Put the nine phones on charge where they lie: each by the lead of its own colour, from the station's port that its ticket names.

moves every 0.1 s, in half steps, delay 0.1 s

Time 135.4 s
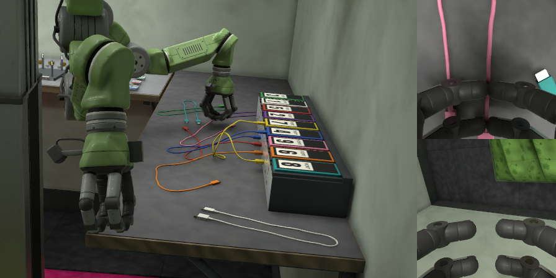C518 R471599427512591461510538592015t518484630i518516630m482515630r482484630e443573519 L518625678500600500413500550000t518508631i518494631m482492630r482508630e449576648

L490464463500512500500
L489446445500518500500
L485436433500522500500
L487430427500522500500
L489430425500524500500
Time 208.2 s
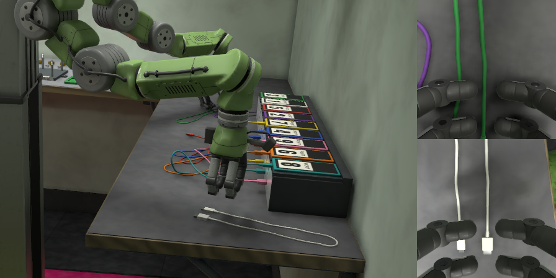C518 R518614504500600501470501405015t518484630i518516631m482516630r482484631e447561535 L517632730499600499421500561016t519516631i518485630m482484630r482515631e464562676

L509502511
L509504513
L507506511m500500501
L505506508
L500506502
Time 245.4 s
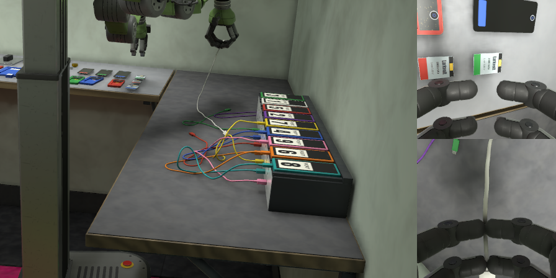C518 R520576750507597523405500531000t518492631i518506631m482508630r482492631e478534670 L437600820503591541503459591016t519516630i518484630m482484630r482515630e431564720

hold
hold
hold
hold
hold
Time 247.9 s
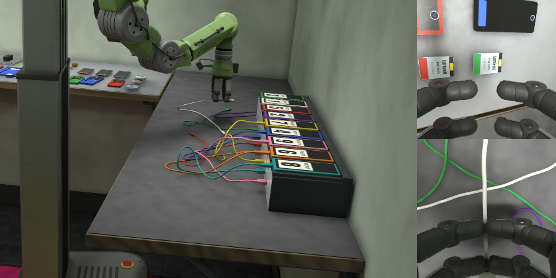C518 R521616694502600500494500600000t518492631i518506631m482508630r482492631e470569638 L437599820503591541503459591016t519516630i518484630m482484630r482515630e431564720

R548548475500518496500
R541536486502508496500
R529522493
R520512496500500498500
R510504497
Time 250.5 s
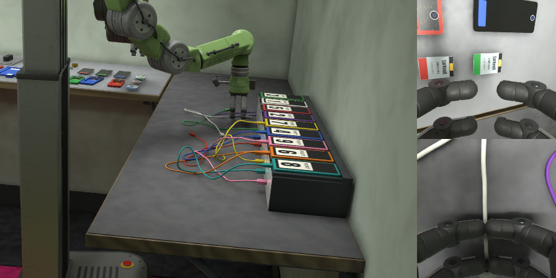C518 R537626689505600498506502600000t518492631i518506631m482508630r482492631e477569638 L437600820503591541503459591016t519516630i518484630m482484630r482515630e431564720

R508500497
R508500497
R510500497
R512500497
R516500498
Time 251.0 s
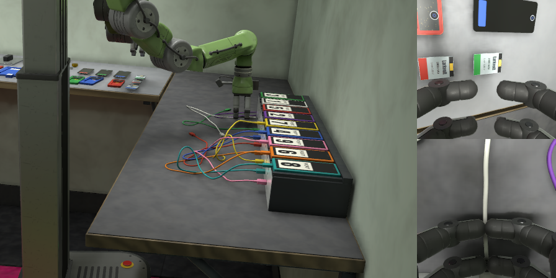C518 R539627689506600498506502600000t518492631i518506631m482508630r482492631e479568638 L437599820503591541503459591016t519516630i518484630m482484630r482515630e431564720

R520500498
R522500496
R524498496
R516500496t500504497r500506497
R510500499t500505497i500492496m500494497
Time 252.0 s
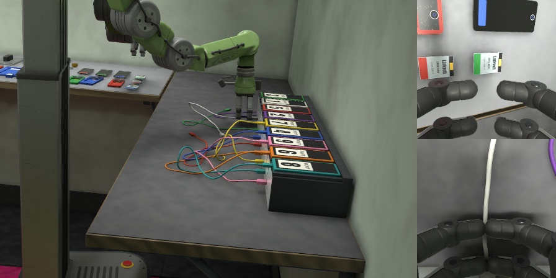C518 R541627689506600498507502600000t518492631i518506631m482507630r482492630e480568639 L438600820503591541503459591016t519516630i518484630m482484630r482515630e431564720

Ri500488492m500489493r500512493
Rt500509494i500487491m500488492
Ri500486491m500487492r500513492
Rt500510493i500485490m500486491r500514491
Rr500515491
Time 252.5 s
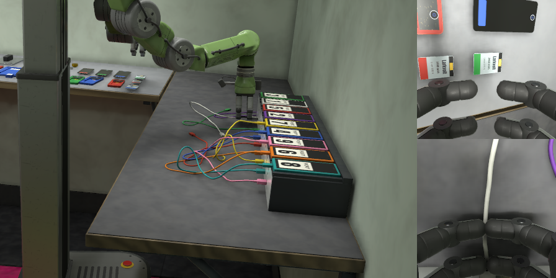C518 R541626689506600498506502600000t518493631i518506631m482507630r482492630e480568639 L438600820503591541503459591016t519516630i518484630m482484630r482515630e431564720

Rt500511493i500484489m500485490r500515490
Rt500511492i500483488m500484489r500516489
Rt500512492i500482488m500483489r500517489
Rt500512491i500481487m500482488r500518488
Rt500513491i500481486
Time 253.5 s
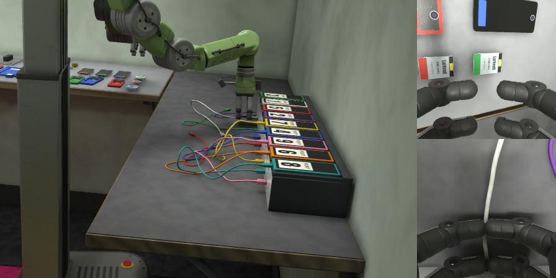C518 R541626689506600498506502600000t518493631i518506631m482507630r482492630e480568639 L437600820503591541503459591016t519516630i518484630m482484630r482515630e431564720

Rt500516488m500478483r500522483
Ri500476481m500477483r500523483
Rt500516487i500475480m500476482r500524482
Rt500517487m500476481r500524481
Rt500517486i500474479m500475480r500525480
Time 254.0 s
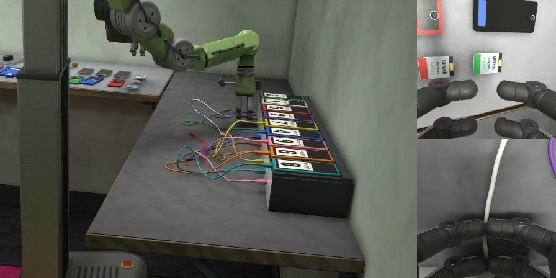C518 R541626689506600498506502600000t518493631i518506631m482507630r482492631e480568639 L437600820503591541503459591016t519516630i518484630m482484630r482515630e431564720

Rt500518486i500473478
Rt500518485i500473477m500474479r500526479
Rm500473478r500527478
Rt500519484i500472475m500473477r500527477
Ri500471475m500472477r500528477
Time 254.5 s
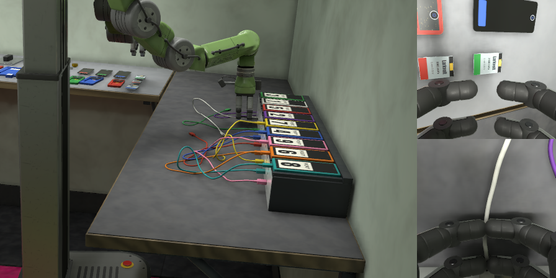C518 R541626689506600498506502600000t518493631i518506631m482507630r482492631e480568639 L437600820503591541503459591016t519516630i518484630m482484630r482515630e431564720

Rt500520484i500471474m500472476r500528476
Rt500519484i500472475m500473477r500528477
Rt500517487i500474479m500475481r500525481
Rt500515489i500477483m500478484r500522484
Rt500512491i500480486m500482487r500518487
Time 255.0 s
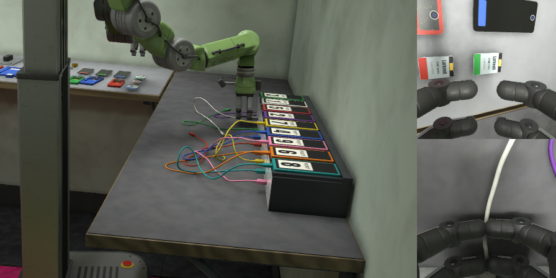C518 R541627689506600498506502600000t518493631i518506631m482507630r482493631e480568639 L438600820503591541503459591016t519516630i518484630m482484630r482515630e431564720

Rt500510493i500484490m500485491r500515491
Rt500508494i500488492m500489493r500511493
Rt500506496i500490494m500492495r500509495
Rt500507495i500489493m500491494r500510494
Rm500490494
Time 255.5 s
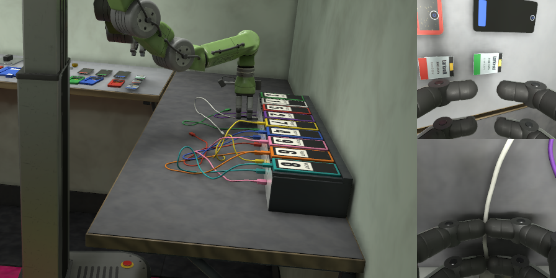C518 R541626689506600498506502600000t518493632i518506632m482507631r482492631e480568639 L437600820503591541503459591016t519516630i518484630m482484630r482515630e431564720

Rt500508494i500488492m500489493r500511493
Rt500509494i500487491m500488492r500512492
Ri500486491m500487492r500513492
Rt500510493i500485490m500486491r500514491
hold
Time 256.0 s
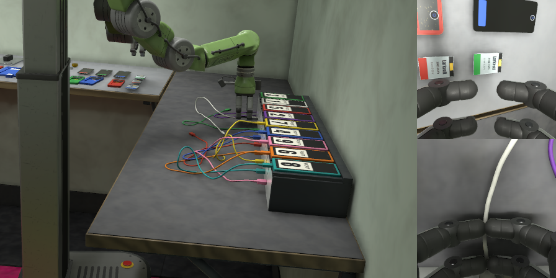C518 R541626689506600498506502600000t518493632i518506632m482507631r482492631e480568639 L437600820503591541503459591016t519516630i518484630m482484630r482515630e431564720

Rt500511492i500484489m500485490r500515490
Ri500483488m500484489r500516489
Rt500512492r500517489
Rt500512491i500482487m500483488r500517488
Rt500513491i500481487m500482488r500518488
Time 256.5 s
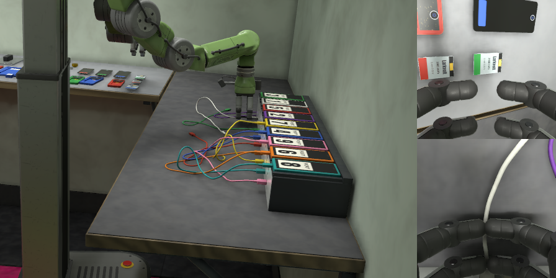C518 R541626689506600498506502600000t518493632i518506632m482507631r482492631e480568639 L437600820503591541503459591016t519516630i518484630m482484630r482515630e431564720

Ri500480486m500481487r500519487
Rt500514490i500480485m500481486r500519486
Ri500479484m500480485r500520485
Rt500515489i500478484m500479485r500521485
Ri500478482m500479484r500522484
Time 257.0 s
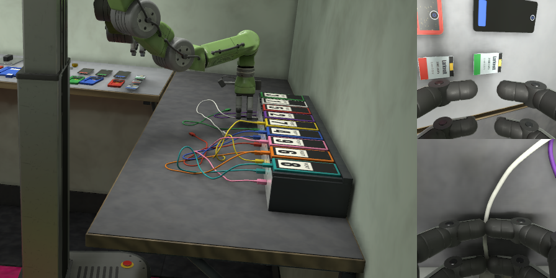C518 R541626689506600498506502600000t518493632i518506632m482507631r482492631e480568639 L437600820503591541503459591016t519516630i518484630m482484630r482515630e431564720

Rt500515488i500477482m500478483
Rt500516488i500476481m500477483r500523483
Rt500516487m500477482r500523482
Rt500517487i500475480m500476482r500524482
Rt500517486i500474479m500476481r500525481
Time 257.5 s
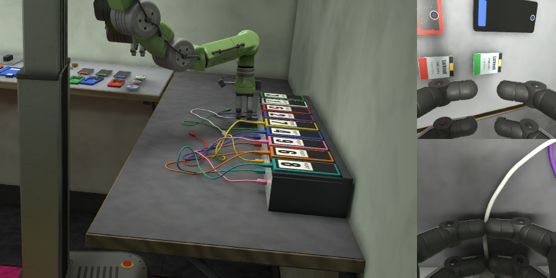C518 R541626689506600498506502600000t518493631i518506632m482507631r482492631e480568639 L437600820503591541503459591016t519516630i518484630m482484630r482515630e431564720

Rt500518486i500474478m500475480r500525480
Rt500518485i500473477m500474479r500526479
hold
Rt500519485i500472476m500473478r500527478
Rt500519484i500472475m500473477r500528477
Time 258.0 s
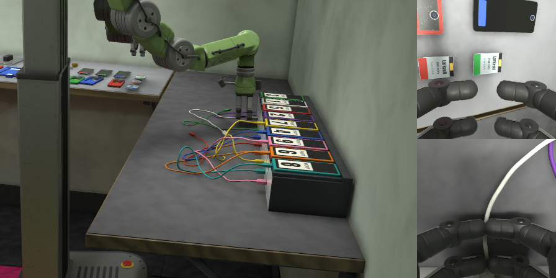C518 R541626689506600498506502600000t518493631i518506631m482507631r482493631e480568639 L437600820503591541503459591016t519516630i518484630m482484630r482515630e431564720

Rt500520483i500471474m500472476r500528476
hold
Ri500470473m500471475r500529475
Rt500521482i500469472m500471474r500530474
Rm500470473r500530473
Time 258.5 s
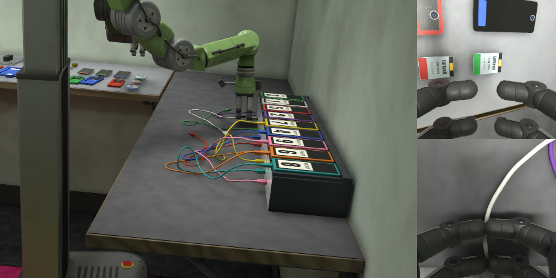C518 R541626689506600498506502600000t518494631i518506631m482507631r482493631e480568639 L437600820503591541503459591016t519516630i518484630m482484630r482515630e431564720

Rt500519484i500471475m500472477r500528477
Rt500517486i500474479m500475480r500525480
Rt500515488i500477482m500478484r500522484
Rt500513491i500480486m500482487r500519487
Rt500510493i500484490m500485491r500515491
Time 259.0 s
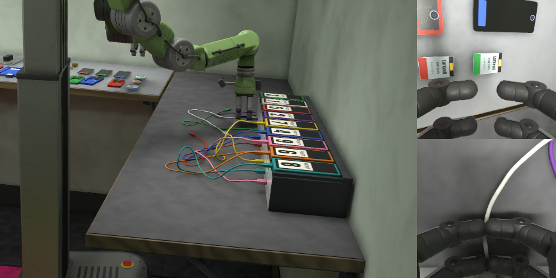C518 R541627689506600498506502600000t518493631i518506632m482507631r482493631e480568639 L437600820503591541503459591016t519516630i518484630m482484630r482515630e431564720

Rt500508494i500488492m500489493r500511493
Rt500508495i500488493m500489494r500511494
Rt500508494i500487492m500489493r500512493
Rt500509494i500486491m500488492r500512492
Rm500487492r500513492 L500502496
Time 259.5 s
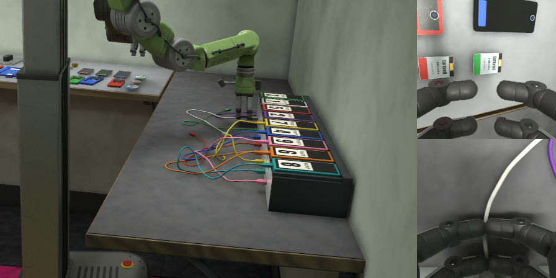C518 R541626689506600498506502600000t518493632i518506632m482507631r482493632e480568639 L437600820503591541503459591016t519516630i518484630m482484630r482515630e431564720

Rt500506495i500491493m500491494r500509494 L517504486498498500500
Rt500498497i500501496m500500497r500500497 L538506474496496500500
R496498498t500493498i500508498m500507499r500493499 L561510462494494501500
R494494499t500492499i500510499m500509499r500492499 L578514452494492499500
R490480499t500493501m500508501r500492501 L585516449494490499500
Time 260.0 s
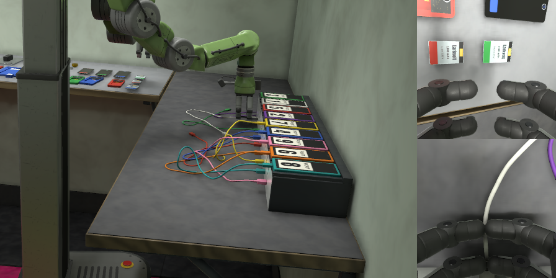C518 R541626689506600498506502600001t518491630i518507629m482508630r482491630e480568639 L445601815501592538501462592016t519516630i518484630m482484630r482515630e433564717

R481466496i500504501m500504501r500496501 L585516447492490499500
R468454483500500502500t500499500r500499500 L587516447490490499500
R456452466503500506500 L585516447492490499500
R457450450503500508500 L585516445492490499500
R464448437501498508500 L585514445492492499500
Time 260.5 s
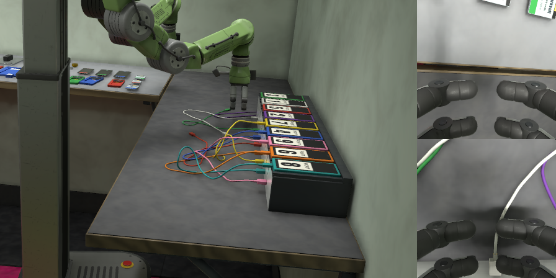C518 R534616686504600499506501600016t518484630i518516631m482516631r482484631e475569635 L469605801498595532492468594016t519516630i518484630m482484630r482515630e436565714

R477442432499496506500 L585514445492492497500
R489440431496496504500 L585516445492490497500
R496454422492494503500 L585516447492490499500
R501472411492492501500 L585516449492492497500
R502488401492492499500 L585516447492492497500
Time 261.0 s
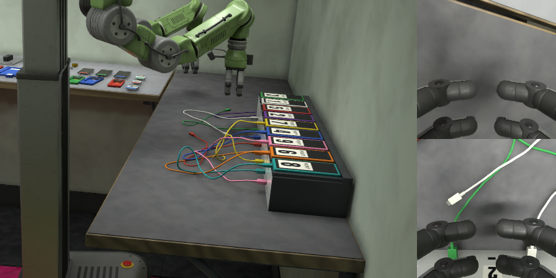C518 R529601668501600498502502600016t518484630i518516631m482516631r482485630e470566625 L493609786496597524483475595016t519516630i518484630m482484630r482515630e444565716

R502498393490492499500 L587514445492490497500
R503504391490490499500 L585514445492490497500
R505504389490490499500 L585514447492492497500
R507504391492490499500 L585514447491492495500
R507504391492490499500 L587512447491490495500
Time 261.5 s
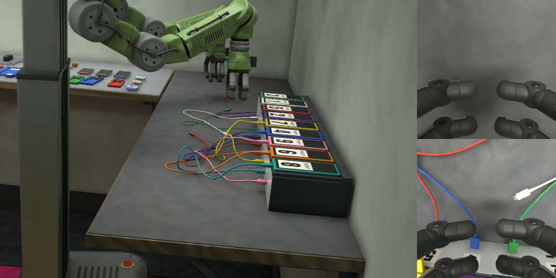C518 R530599640503600492494509599015t518484630i518516631m482516631r482485630e462564614 L517613772495598517474483595016t519516630i518484630m482484630r482515630e456564719

R509504391490492499500 L587508447492490497500e559480506
R512502392490492499500 L585504447492490497500e561476504
R512504392490490499500 L585502447491490495500e560478502
R512502392492490497500e499498490 L585502447493490495500e562478500
R512502392492492497500e482458482 L587502449493492495500e536488498
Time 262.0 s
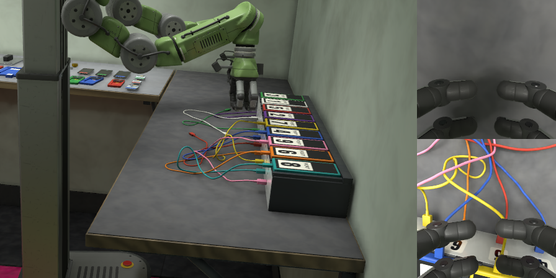C518 R533599611505599485485515598015t518484630i518516631m482516631r482485630e458564607 L541615757496600509464490593016t519516630i518484630m482484630r482515630e473559721

R510502395492492497500 L585504449491492495500e566472500
R508502395492490497500 L582514452491490495500e568458499
R506504393492490497500 L576526454493490495500
R502502393491492495500 L565530463495494494500
R496502394491492495500 L548528473495496494500
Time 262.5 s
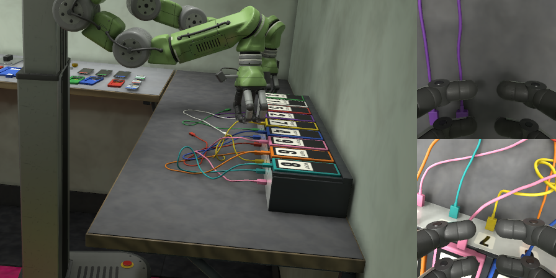C518 R535600582509598480477522595015t518484630i518516631m482516631r482485630e456560602 L564619743498600502456497590016t519516630i518484630m482484630r482515630e491551720

R488502395492490497500 L525518486
R482500395492490497500 L506506497
R476500396491492495500e494498484
R472502398491492495500
R466502401492492497500
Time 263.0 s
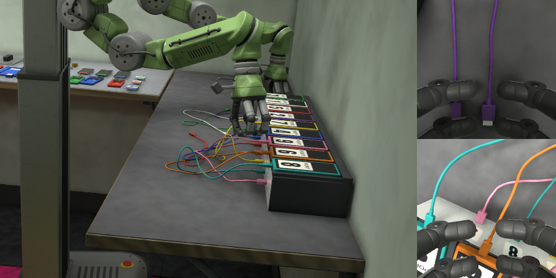C518 R533599553514596475470528591015t518484630i518516631m482516631r482485630e455561598 L571622739500600500454500589016t519516630i518484630m482484630r482515630e497548719

R462502403492492497500
R456502404491492495500
R453502406491492495500
R449500409494492497500
R447500413494492497500
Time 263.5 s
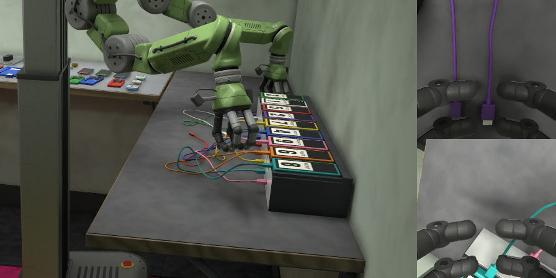C518 R522600527520593470464535586015t518484630i518516631m482516631r482485630e453562594 L571622739500600500454500589016t519516630i518484630m482484630r482515630e497547719

R455500426494492497500
R464500445496494496500
R479498470496498498500
R491500491 L498502500500498500500
hold
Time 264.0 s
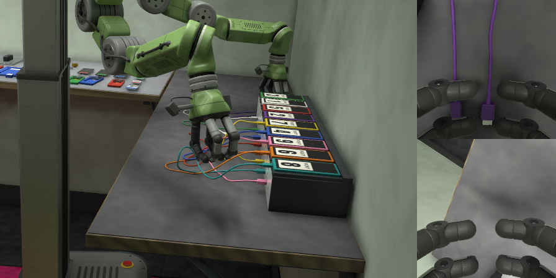C518 R512599509525591468460540583015t518484630i518516631m482516631r482485630e452563589 L571622739500600500454500589016t519516630i518484630m482484630r482515630e497547719

L498500502500500500500
hold
hold
R498500502 L496502500
L496502502
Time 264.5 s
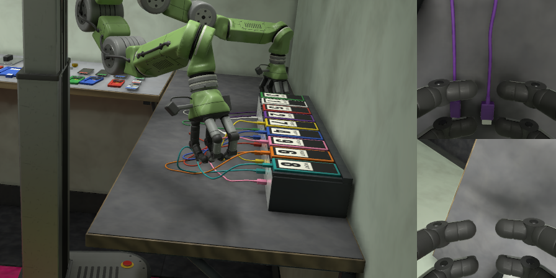C518 R512599509524591467460540583015t518484630i518516631m482516631r482485630e452563589 L571622739500600500454500589016t519516630i518484630m482484630r482515630e497547719

hold
R498502502
hold
hold
R498500500 L494512501500502500500
L492524503
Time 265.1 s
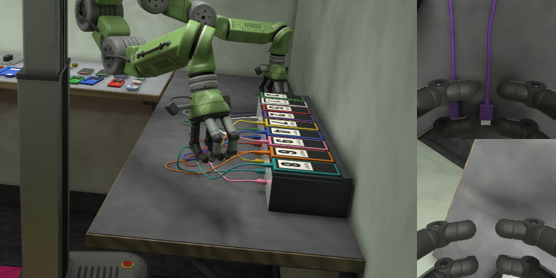C518 R512599509524591467460540583015t518484630i518516631m482516631r482485630e452563589 L571623739500600500454500589016t519516630i518484630m482484630r482515630e497547720

L492532503500502500500
L494534503500502500500
L494530501
L496522500
L496516500
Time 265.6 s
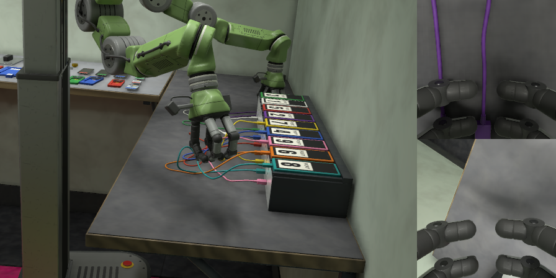C518 R512599509524591467460540583015t518484630i518516631m482516631r482485630e452563589 L570630740500600500455500589016t519516630i518484630m482484630r482515630e498549720

L498510500
hold
L498502500500502500500
hold
hold
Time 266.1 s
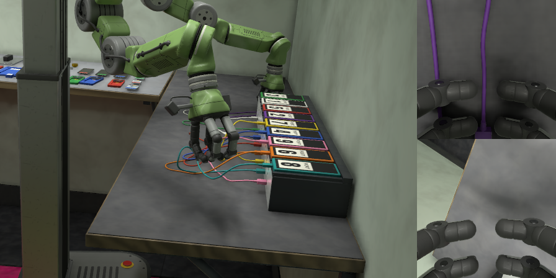C518 R512599509524591467460540583015t518484630i518516631m482516631r482485630e452563589 L570632740500600500456500590015t519516630i518485630m482485630r482515630e498548720

Lt500498500i500502500m500502500r500498500
Lt500495500i500505500m500504500r500496500
Lr500496500
Lt500496500i500505500m500504500r500496500
Lt500497500i500505500m500504500r500496500
Lt500497500i500505500m500504500r500496500
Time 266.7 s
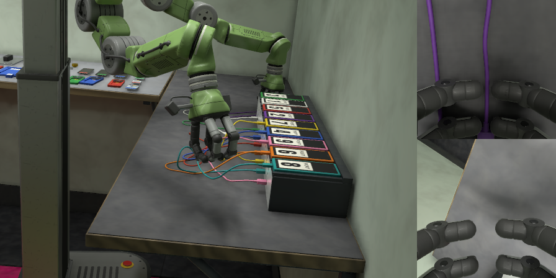C518 R512599509524591467460540583015t518484630i518516631m482516631r482485630e452563589 L570632740499600500456500590005t519511630i518490630m482489630r482511630e498548720

Lt500497500i500505500m500504500r500496500
Lt500496500i500505500m500504500r500496500
Lt500496500i500505500m500499500r500501500
Lt500495500i500505500m500499500r500501500
Lt500498498i500504498m500503498r500496498
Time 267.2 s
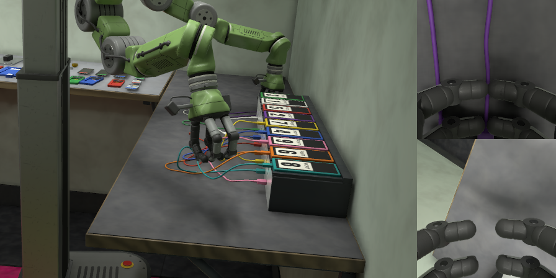C518 R512599509524591467460540583015t518484630i518516631m482516631r482485630e452563589 L570632740500600500456500590000t519508632i518494632m482491631r482509631e498548720

Lt500496496i500507495m500507496r500492496
Li500508494m500508496r500492496
Lt500496497i500507496m500506498r500494498
Lr500494498
hold
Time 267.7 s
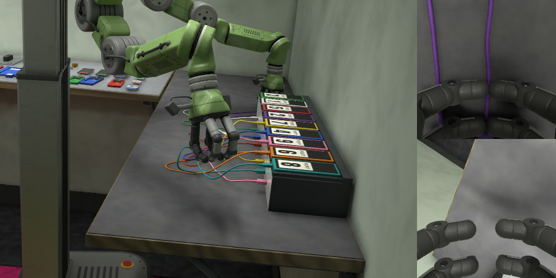C518 R512599509524591467460540583015t518484630i518516631m482516631r482485630e452563589 L570632740500600500456500590000t519508631i518494631m482492630r482508630e498548720

L498502502r500494497
L498496500m500506497
L498488500
L498482500t500495497i500507496
L498478500i500508495m500507496r500493496
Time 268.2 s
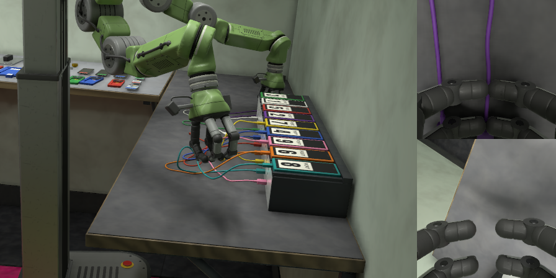C518 R512599509524591467460540583015t518484630i518516631m482516631r482485630e452563589 L570630740500600500456500590000t519508631i518494631m482492631r482508631e498549720

L498478500t500494497i500509495m500508496r500492496
L496480500t500494496i500510494m500509495r500491495
L496488500t500493496m500510495
Lt500493495i500511493m500511494r500490494
Lt500492495i500512492m500511493r500489493
